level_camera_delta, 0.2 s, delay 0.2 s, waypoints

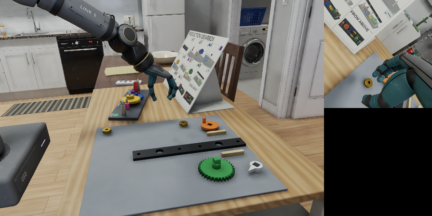R -11 254 697, 0 100 0, 97 0 25, 36, tips 13 15 104, 20 64 106, 5 63 105. Base. Camera 363, -2 39 92, 100 4 0

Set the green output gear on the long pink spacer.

R550510400500503500499t500500500m500500500 B500499500
